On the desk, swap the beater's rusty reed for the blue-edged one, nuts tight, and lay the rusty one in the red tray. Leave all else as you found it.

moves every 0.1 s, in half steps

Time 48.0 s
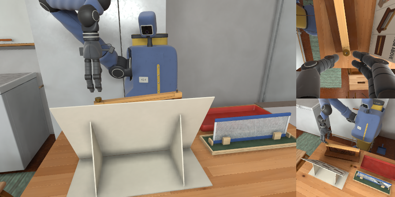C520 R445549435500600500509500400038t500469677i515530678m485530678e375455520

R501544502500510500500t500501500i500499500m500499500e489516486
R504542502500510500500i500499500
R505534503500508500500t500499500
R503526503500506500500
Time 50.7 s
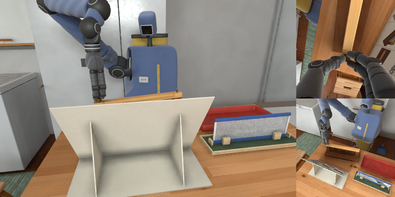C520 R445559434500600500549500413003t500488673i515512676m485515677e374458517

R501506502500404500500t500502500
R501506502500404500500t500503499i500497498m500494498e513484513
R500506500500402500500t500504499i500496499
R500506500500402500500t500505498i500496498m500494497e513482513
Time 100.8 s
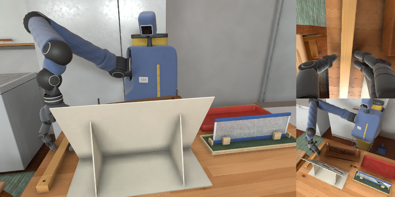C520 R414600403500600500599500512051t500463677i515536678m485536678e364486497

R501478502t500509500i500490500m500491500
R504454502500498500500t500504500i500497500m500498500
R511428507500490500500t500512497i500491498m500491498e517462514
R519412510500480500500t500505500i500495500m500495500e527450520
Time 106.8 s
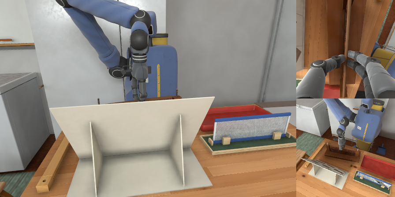C520 R489571447498600507471492595002t500488676i515512678m485513677e403453502

R501474502
R503460503
R503446503
R503424500e513466541
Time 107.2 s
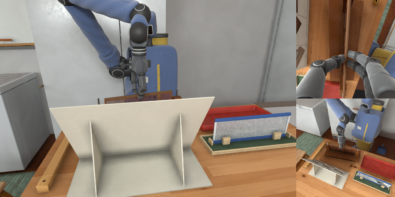C520 R489562447498600507471492595002t500488676i515512678m485513677e403449506

R503404500e521458550
R504396502e526456554
R505396503e535456552
R511398501e548456551
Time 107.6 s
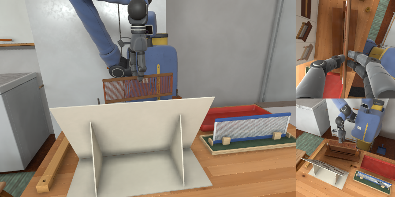C520 R489540447498600507471493595002t500488676i515512678m485513677e408440518

R525406502498502501500e555460545
R555432507494506499500e547474526
R577458509489510499500e534488506
R569482508487510497500e522498495
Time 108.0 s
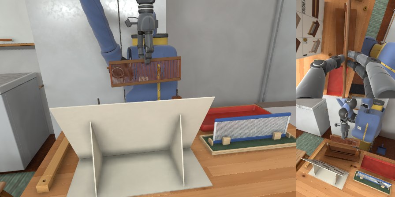C520 R500524448499600503475497597002t500488676i515512678m485513677e418434524

R552494506490508498500e512500495
R528498506
Rt500526486m500479490
hold
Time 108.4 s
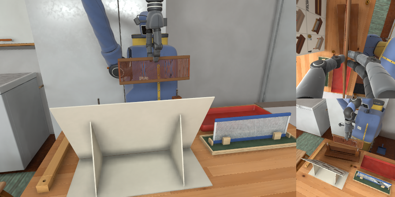C520 R507523448500600498478502598002t500488676i515512678m485513677e420434523

hold
hold
hold
R503502503
R503502503
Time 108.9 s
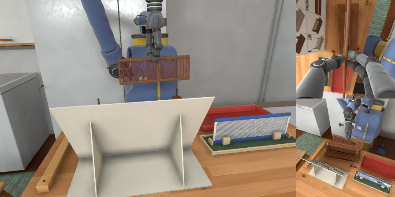C520 R507523448500600498478502598002t500488676i515512678m485513677e419435523

hold
hold
B502504503
B507515512
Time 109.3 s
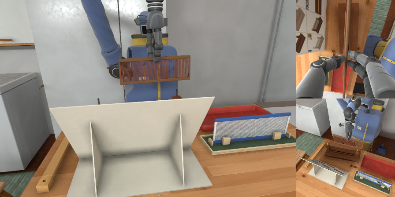C520 R508523448501600498478502597002t500488676i515512678m485513677e420435522

B514528524
B519538533
B520542536
B519540534
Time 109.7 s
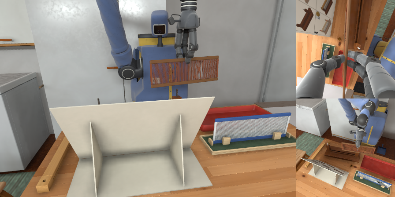C520 R543524440500600499468501595002t500488676i515512678m485513677e444435507

B515531527
B508517515
hold
hold
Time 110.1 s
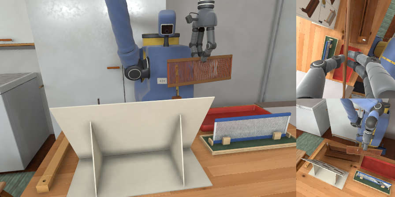C520 R555523440500600498464502593002t500488676i515512678m485513677e456434501

hold
hold
hold
hold
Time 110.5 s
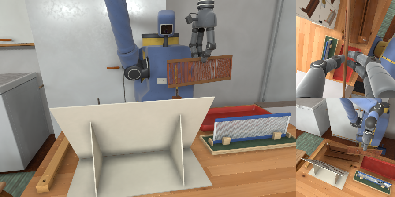C520 R555523440501600499464501593002t500488676i515512678m485513677e457435500

hold
hold
R503500503
hold
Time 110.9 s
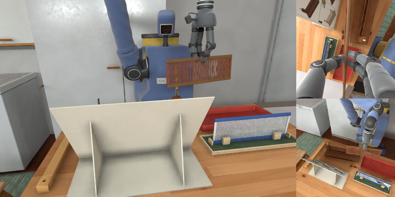C520 R554523440501600499464502593002t500488676i515512678m485513677e456435501

R512508505
R526518510497502500500
R547534513493506498500
R566546518490508498500
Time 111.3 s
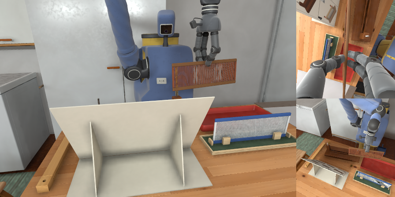C520 R561529441501600495467505594002t500488676i515512678m485513677e458436497

R577556522489510496500
R583560525488510495500e540518467
R582560523485512494500e550514472
R582558523485512494500e556514474
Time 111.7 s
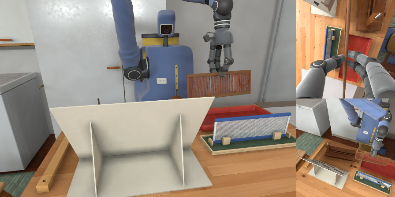C520 R579542446503599485475515596002t500488676i515512678m485513677e469440490

R582558523485512494500
R582560523486512496500
R580558522486510496500
R577556522487508497500e582514492
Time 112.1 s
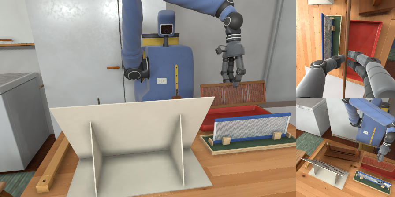C520 R595553449504597476483524596002t500488676i515512678m485513677e485444485

R565548519490508498500e571512498
R548532515493506498500
R528518508496502498500
R509508505
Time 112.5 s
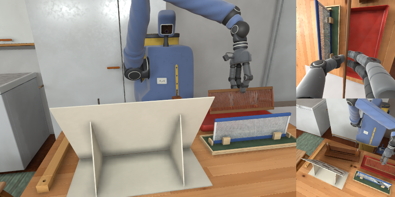C520 R606561452503596471487529595002t500488676i515512678m485513677e498446485

hold
hold
hold
hold
hold
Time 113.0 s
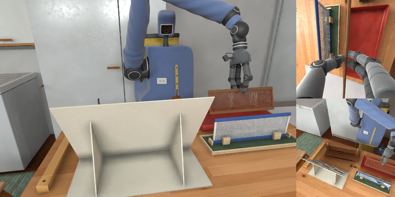C520 R606561452504596471487529595002t500488676i515512678m485513677e498446485

R501516502
R501532502
R500550503
R501560504497500500500e513520479
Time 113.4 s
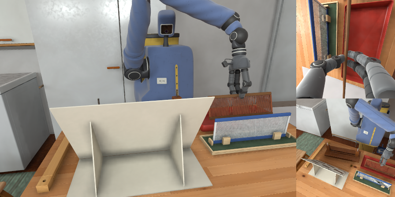C520 R606570452504596471487529595002t500488676i515512678m485513677e499449481

R501554504e514516483
R501542504e510514484
R500532503e504512486
R500524503e504510489
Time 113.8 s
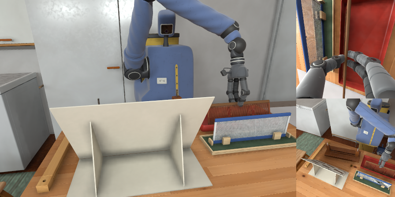C520 R606578452504596471487530595002t500488676i515512678m485513677e502453478

R501512502e501506494
Re499500498
hold
hold
Rt500519490i500484493m500484492
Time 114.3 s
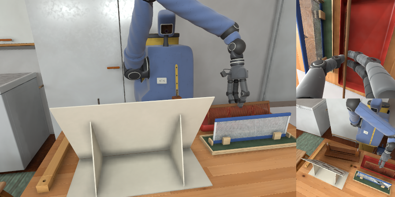C520 R606580452504595471487530595002t500488676i515512678m485513677e503453477

Rt500507497i500494498m500494498
Rt500499500i500501500m500501500
Rt500498500i500502500m500502500
R501504502t500497500i500503500m500503500
Rt500496500i500504500m500504500
Rt500486500i500513500m500513500
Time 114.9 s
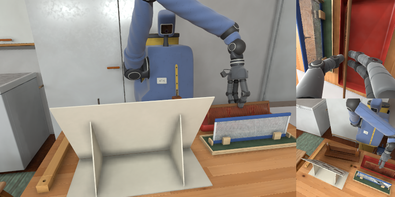C520 R606580452504595471487530595012t500483676i515517678m485517678e503453477

Rt500484500i500515500m500516500
hold
hold
Ri500503500
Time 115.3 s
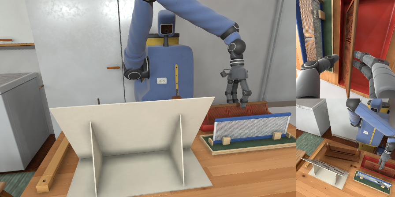C520 R606580452504595470487530595041t500469676i515531678m485532678e503453477

hold
R503502503
R501510504
R499520508i500499500
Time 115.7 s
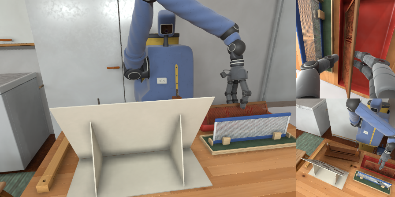C520 R605581453504595470487530595042t500468676i515532678m485533678e503454476

R499526514
R499528521
R499528521m500499501
R498528520i500498500e506506498
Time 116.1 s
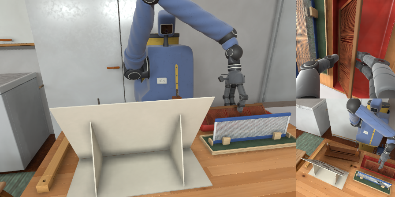C520 R605586456504595470487530595042t500468676i515532678m485533678e505456475

R498528517
R500526516
R500526513i500498499
R500526510m500500499
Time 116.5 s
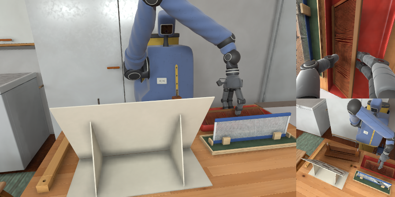C520 R605593459504595470487530595041t500468676i515531678m485532679e507458474

R499522511
R498516517
R499512521
R498508523
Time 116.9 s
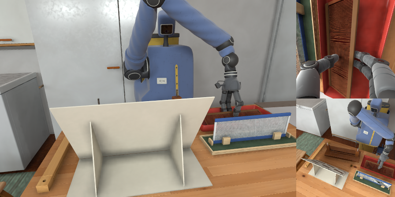C520 R604596462504595470487530595041t500468676i515531678m485532678e509459472

R498504523
R498500520e499492508
R500500518m500499500e499492508
R498500517e498494504
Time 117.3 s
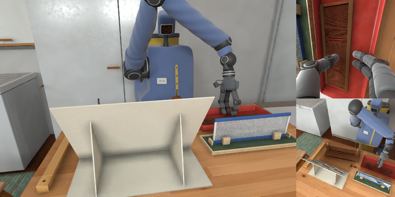C520 R604596466504595470487530595040t500468676i515530678m485532678e509458474

R499502511i500500501
Rm500499500
hold
Ri500501500m500501501
R501498502t500504500i500495500m500497501
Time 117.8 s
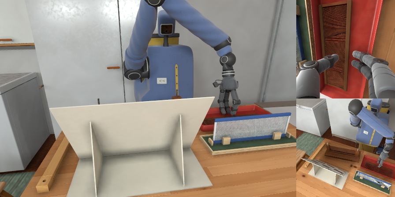C520 R603596467504596471487530595039t500468676i515530678m485530678e510458474

R501480502t500505500m500496500
R500458500m500495500
R495436488504500502500t500506498i500494498m500494498
R489424468508500501500t500501500i500499500m500499500e443474513
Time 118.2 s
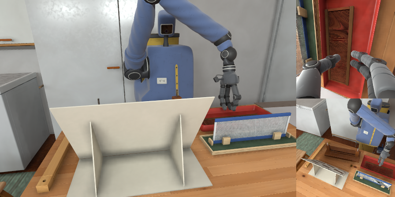C520 R603590467504596471487529595030t500473676i515525678m485526678e505455476

R481428443513500500500e434482502
R473440426515500503500m500501501
R470450413518500503500i500501500
R469458412518500503500
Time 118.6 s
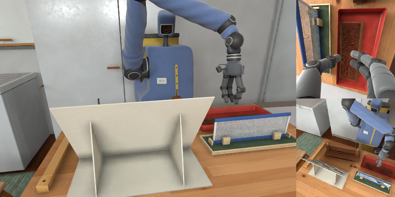C520 R597573450503599483487517598029t500474676i515525678m485525678e491453474

R469462412515502503500e471504490
R469464412515502503500e485504494
R469464409518500503500e498506494
R470470410517500502500e511506494
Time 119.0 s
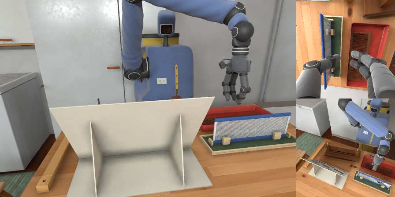C520 R590564430501600497487503599029t500474676i515525678m485525678e487455472

R470480410513502503500
R470492416511502504500
R476498434507500502500
R483500454504500502500
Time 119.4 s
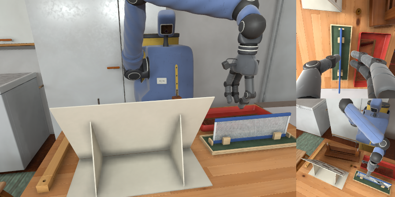C520 R583561412500600507487493599029t500474676i515525678m485525678e490457470

R492502481
R499502496
hold
hold
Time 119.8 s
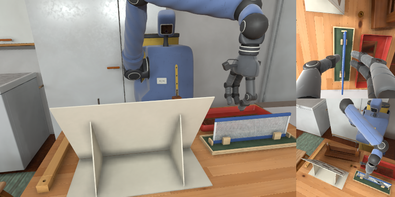C520 R582561409499600508488492599029t500474676i515525678m485525678e492458469

R503502503
hold
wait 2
R521508503t500502499i500498499m500498499
R542516507t500511496i500491497m500491497
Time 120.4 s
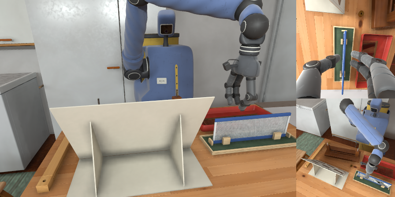C520 R584562409499600508488492599028t500474676i515525678m485525678e493458469

R566530511t500502499i500498499m500497499
R580540512t500510497i500492498m500491498
R567542509t500497503i500502502m500502502
R546542509t500505499i500496499m500496499
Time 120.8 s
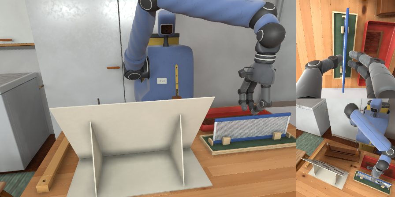C520 R598570411498600508488492599013t500482674i515518676m485517676e506465466

R524536507t500495503i500504502m500504502
R508530504
R501516502
hold
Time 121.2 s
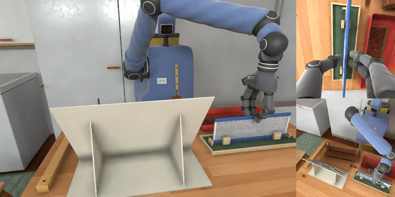C520 R601576411499600508488492599021t500478677i515521678m485521678e507468464

Rt500499500m500501500
hold
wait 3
Rt500505500i500495500m500495500
hold
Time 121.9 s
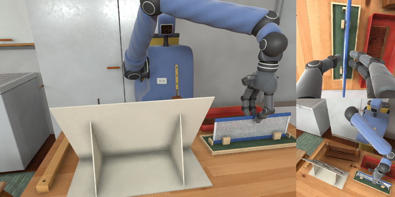C520 R601576411499600508488492599018t500479677i515520678m485520678e507468464

Rt500505500i500495500m500495500
Rt500505500i500495500m500494500
Rt500505500i500495500m500495500
Rt500505500i500495500m500494500
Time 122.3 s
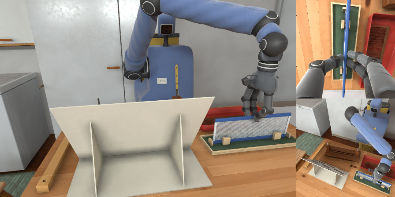C520 R601576411499600508488492599007t500485677i515514678m485514679e507468464

Rt500505500i500495500m500494500
Rt500501499i500499499m500498499
Rt500513494i500491496m500490495
Rt500524487i500482491m500481490
Rt500532481i500476488m500475487
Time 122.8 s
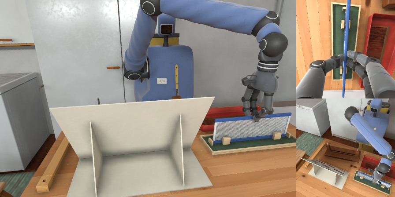C520 R601576411499600508488492599003t500486677i515512678m485512678e507468463

hold
Ri500476488
Rt500530483m500475488
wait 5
R501498502
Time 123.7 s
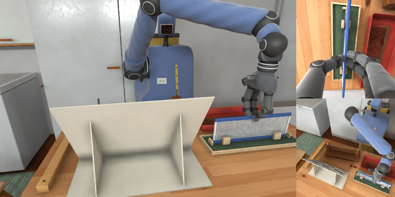C520 R601576411499600508488492599002t500488676i515512677m485512678e507468463

hold
hold
hold
R500486503
R500474503
